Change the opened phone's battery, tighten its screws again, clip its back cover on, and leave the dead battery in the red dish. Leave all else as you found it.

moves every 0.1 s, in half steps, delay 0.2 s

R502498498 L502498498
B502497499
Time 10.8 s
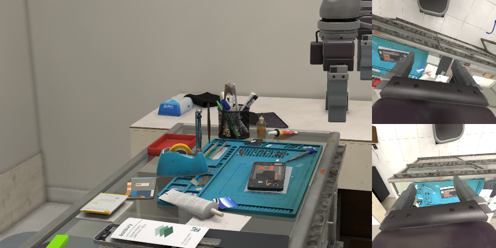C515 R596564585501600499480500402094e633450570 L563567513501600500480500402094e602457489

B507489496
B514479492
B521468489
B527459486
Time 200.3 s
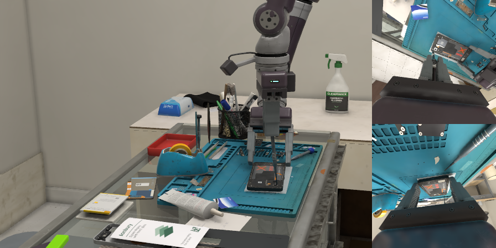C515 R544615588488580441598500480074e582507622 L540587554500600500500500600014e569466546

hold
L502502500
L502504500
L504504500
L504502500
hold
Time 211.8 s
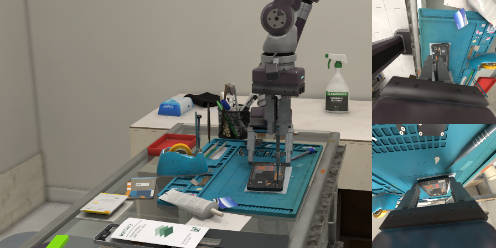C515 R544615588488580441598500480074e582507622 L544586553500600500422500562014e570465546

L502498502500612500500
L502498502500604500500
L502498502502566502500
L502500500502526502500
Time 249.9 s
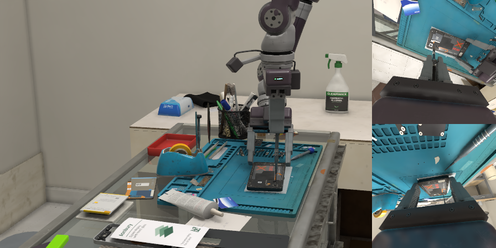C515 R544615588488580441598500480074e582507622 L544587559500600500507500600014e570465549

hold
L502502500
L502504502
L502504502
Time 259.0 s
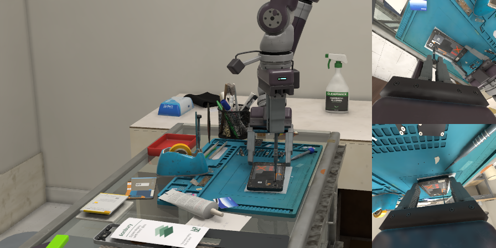C515 R544615588488580441598500480074e582507622 L544587559500600500503500600014e570466550

hold
hold
L502504500
L502508498500494500500
L502506498500454500500
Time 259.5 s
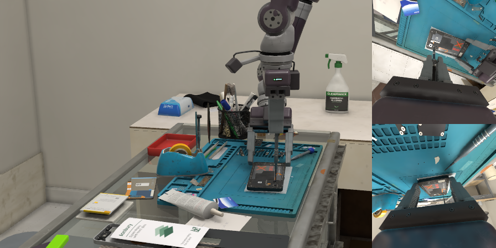C515 R544615588488580441598500480074e582507622 L544587559500600500508500600014e570466550

L504502498500412500500
L502502500500388500500
L502502500500384500500
L502502500500382500500
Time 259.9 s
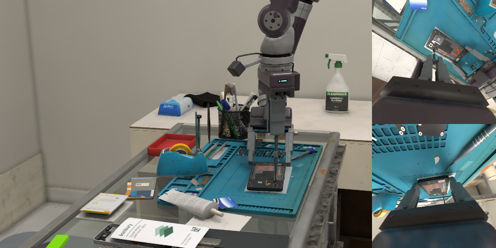C515 R544615588488580441598500480074e582507622 L544588559500600501467500594014e569466549

L502502498500384500500
L502502498500384500500
L504502498500384500500
L504502500500384500500
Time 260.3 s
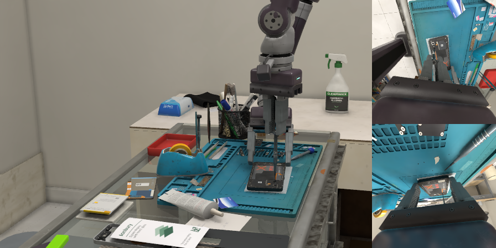C515 R544615588488580441598500480074e582507622 L544588559500600501408500539014e569466549

L504502500500384498500
L502502500500384498500
L504502500500384500500
L504502500500384500500
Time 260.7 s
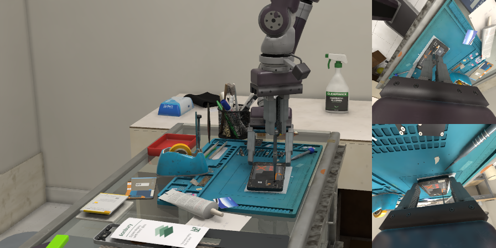C515 R544615588488580441598500480074e582507622 L544588559500600500409500458014e569466550

L504502500502384500500
L504502498502384500500
L504502500502382500500
L504502500500382498500
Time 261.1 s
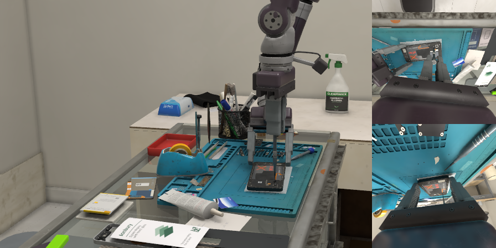C515 R544615588488580441598500480074e582507622 L544588559500600500470500405014e569466549

L502502500500384498500
L504502500500384500500
L504502500500384500500
L504502500502384500500
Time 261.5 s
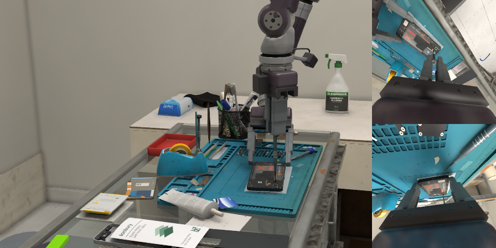C515 R544615588488580441598500480074e582507622 L544588559501600500551500414014e569466550

L502502500502382500500
L502502500500382500500
L502502500500382500500
L502502500500384500500
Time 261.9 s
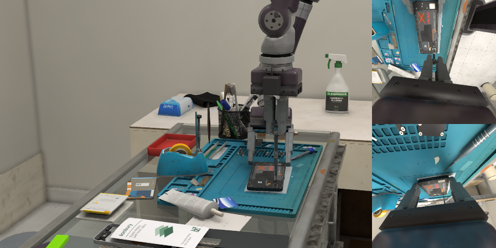C515 R544615588488580441598500480074e582507622 L544588558501600500598500480014e569466550

L502502500500392500500
L502498500500430502500
L504494500500480502500
L504494500500542500500
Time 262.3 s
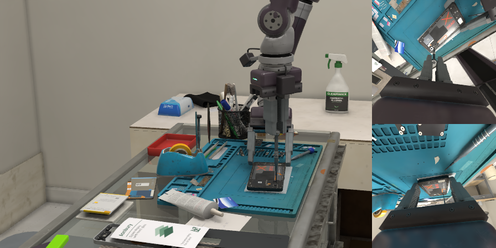C515 R544615588488580441598500480074e582507622 L544588559501600500584499555014e569466549

L504494500500588500500
L502496500500610500500
L502498500500614500500
L502498500500614500500
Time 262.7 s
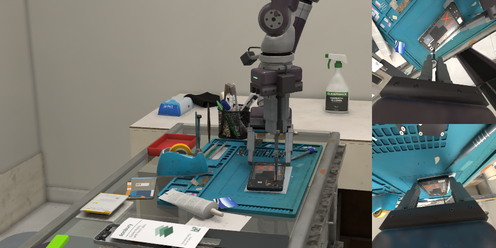C515 R544615588488580441598500480074e582507622 L544587559500600500598500521014e570465549

L502498500500614500500
L502498500500614500500
L504500500500614500500
L502500500500614502500
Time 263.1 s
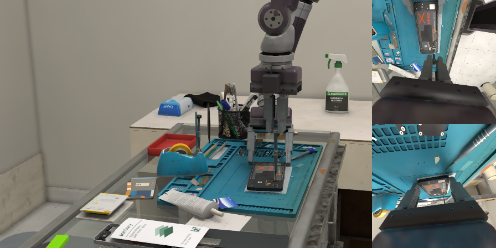C515 R544615588488580441598500480074e582507622 L544587559501600500581500442014e570466549

L502498500500614502500
L502498500500616500500
L504498500500614500500
L502498500500614500500
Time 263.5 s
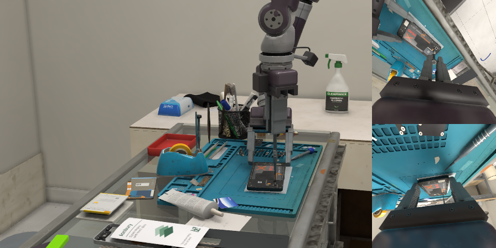C515 R544615588488580441598500480074e582507622 L544587559500600500511500401014e570466549

L502498500500614500500
L502498500498616502500
L502498500500616502500
L502498500500614500500
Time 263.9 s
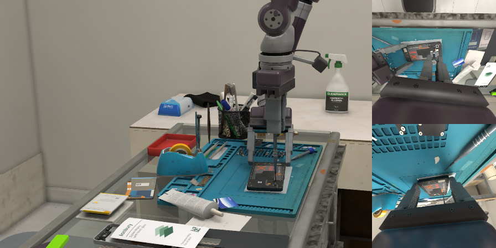C515 R544615588488580441598500480074e582507622 L544587559501600501434501424014e570466549

L502498500500614500500
L502498500500616502500
L502498500500616502500
L502498500500616502500
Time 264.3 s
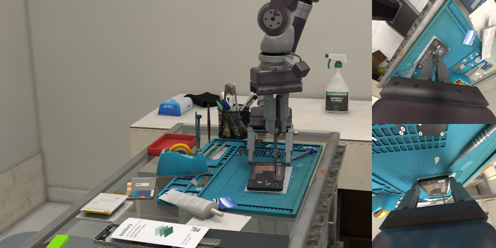C515 R544615588488580441598500480074e582507622 L544587559501600500400501498014e570466549

L502498500500614500500
L504498500500614500500
L504498500500614502500
L504498500500616502500
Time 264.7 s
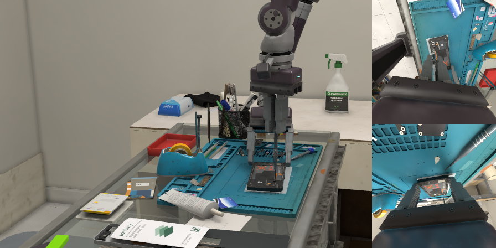C515 R544615588488580441598500480074e582507622 L544587559501600500431500573014e570466549

L502498500500608500500
L502500502500568500500
L502500502500526500500
L502500500
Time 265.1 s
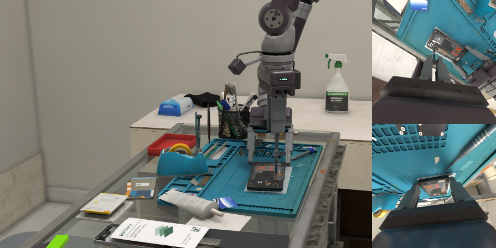C515 R544615588488580441598500480074e582507622 L544587559500600500502500600014e570466549

L502498500500502500500
hold
hold
hold
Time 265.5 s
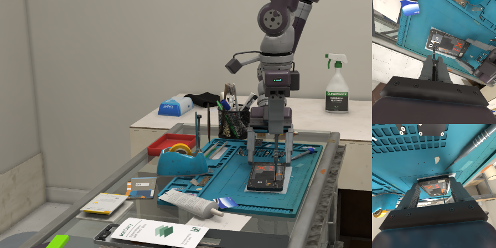C515 R544615588488580441598500480074e582507622 L544587559500600500508500600014e570466549

L502502498
L502506498500492500500
L502504498500454500500
L502502500500412500500
L502502500500388500500
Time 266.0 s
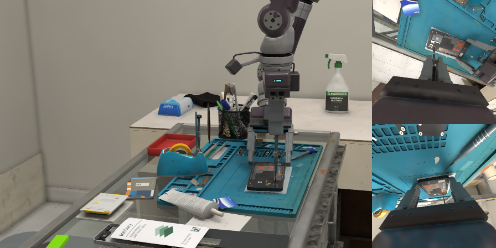C515 R544615588488580441598500480074e582507622 L544588559501600500503500600014e569466549

L502502500500384500500
L504502500500384500500
L504502500500384500500
L504502500500382500500
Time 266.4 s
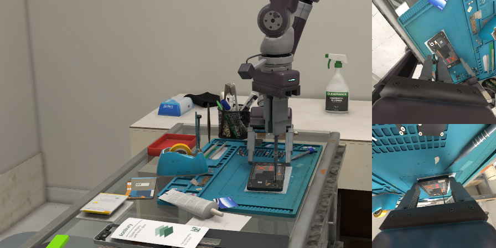C515 R544615588488580441598500480074e582507622 L544588559500600500432500573014e569466549

L502502500500384500500
L502502500500384500500
L502502500500382500500
L504502500500384500500
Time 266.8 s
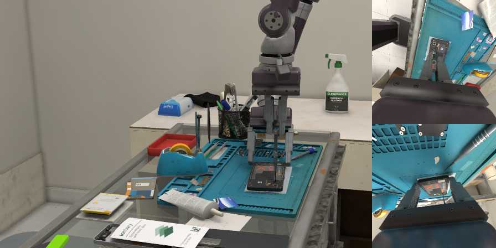C515 R544615588488580441598500480074e582507622 L544588559500600500400500498014e569466549

L504502500500384500500
L502502500500384500500
L502502500500384500500
L502502500500382500500
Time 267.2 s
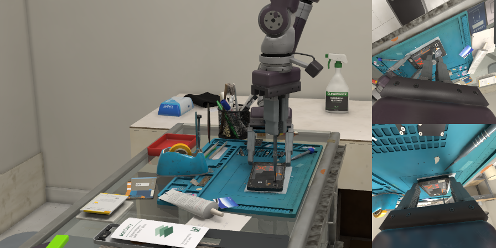C515 R544615588488580441598500480074e582507622 L544588559500600500434500425014e569466550

L502502500502384500500
L502502500502386500500
L502502500500384500500
L502502500500382500500
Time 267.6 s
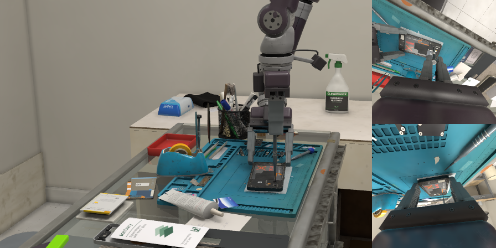C515 R544615588488580441598500480074e582507622 L544588559500600500512500401014e569466549

L502502500500382500500
L502500500500384500500
L504502500500384500500
L502502500500384502500
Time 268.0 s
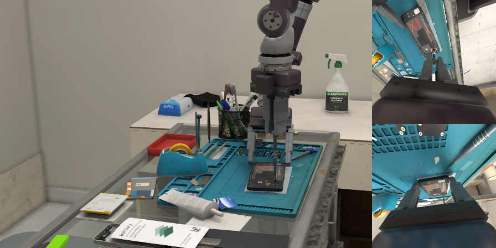C515 R544615588488580441598500480074e582507622 L544588559501600500582499442014e569466550

L502502500500384502500
L502502500500384500500
L502500500502392500500
L502496500502430500500
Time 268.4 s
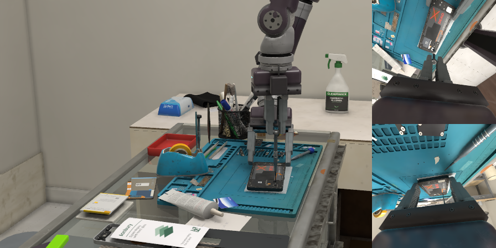C515 R544615588488580441598500480074e582507622 L544588559500600500598500522014e569466550

L502492500500480500500
L502492500500542502500
L504494500500588502500
L504498500500610500500
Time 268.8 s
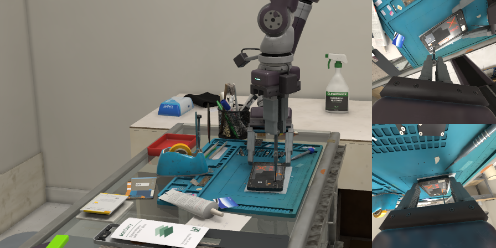C515 R544615588488580441598500480074e582507622 L543587559501600500584499555014e570466549

L504498500498614500500
L502498500500614500500
L502498500500614500500
L502498500500614500500
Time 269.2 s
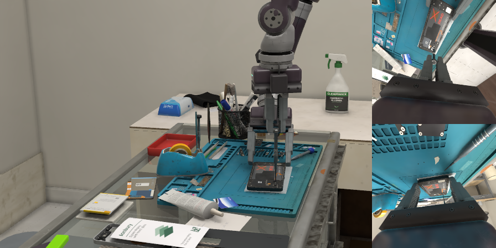C515 R544615588488580441598500480074e582507622 L544587559500600500595500469014e570465549

L502498500500616500500
L502498500500614500500
L502500500500614500500
L504500500500614502500
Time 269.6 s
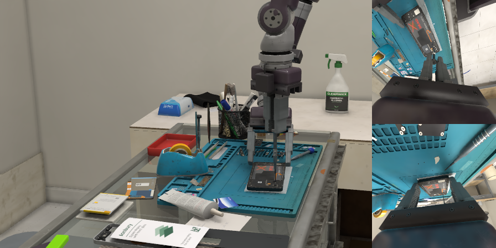C515 R544615588488580441598500480074e582507622 L544587559501600500551500414014e570466549

L504498500500616502500
L502498500500616500500
L502498498498614500500
L502498498500614500500
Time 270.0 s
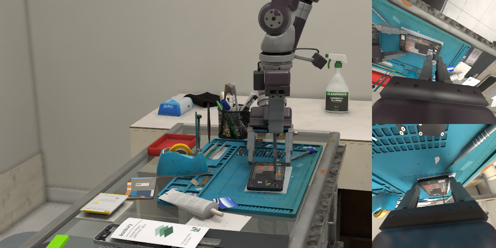C515 R544615588488580441598500480074e582507622 L544587559500600501470501405014e570466549

L502498500500614500500
L502498500500614502500
L504498500500614502500
L504498500500616502500
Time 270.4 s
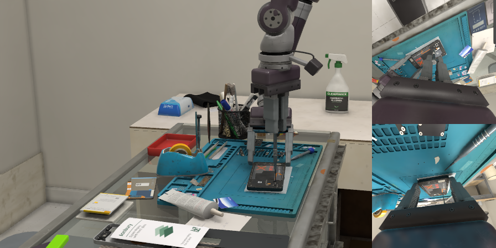C515 R544615588488580441598500480074e582507622 L544587558501600500409501458014e570466549

L502498500500616500500
L502498500500614500500
L502498500500614502500
L502498500500614502500
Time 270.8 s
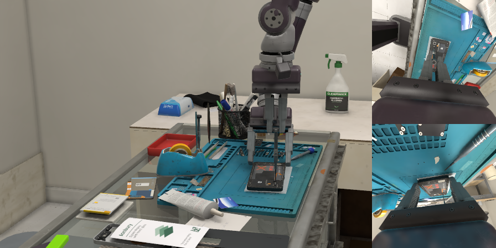C515 R544615588488580441598500480074e582507622 L544587558501600500412500548014e570466549

L502498500500616502500
L502498500500614500500
L502498500500608500500
L502500500500570500500
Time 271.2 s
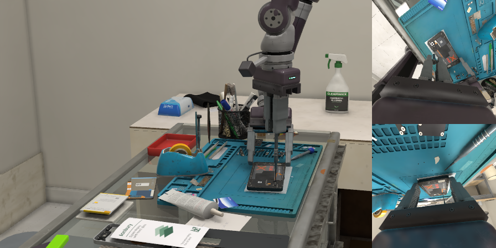C515 R544615588488580441598500480074e582507622 L544587558500600500467500594014e570466549

hold
L502500500500504500500
hold
hold
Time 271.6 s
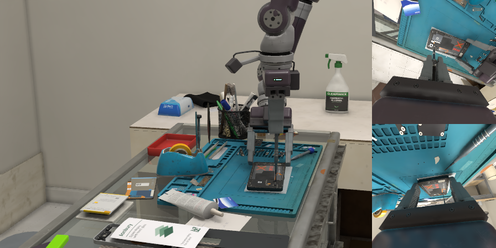C515 R544615588488580441598500480074e582507622 L544587558501600500508500600014e570466549

hold
L502502500
L502504502500494500500
L502504500500454500500
L502500500500412500500
L504500500500390500500
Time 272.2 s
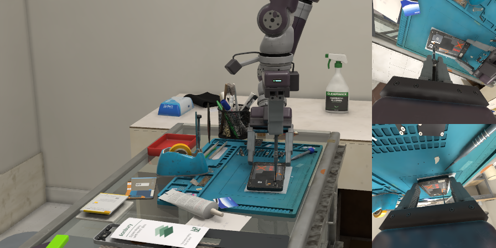C515 R544615588488580441598500480074e582507622 L543588559501600500502500600014e569466549

L504500500500386500500
L504500500500386500500
L502500500500384500500
L502500500500384500500
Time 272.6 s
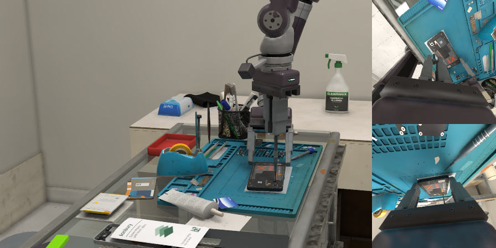C515 R544615588488580441598500480074e582507622 L544588559500600500431500572014e569466549

L504500500500384500500
L504500500500384500500
L502500500500384500500
L502500500500384500500
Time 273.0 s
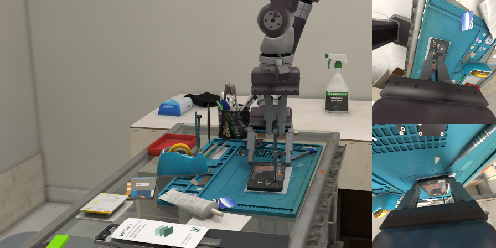C515 R544615588488580441598500480074e582507622 L544588558500600500400500497014e569466549

L502500500500386500500
L502500502500386500500
L502500502500386500500
L502500500502384500500
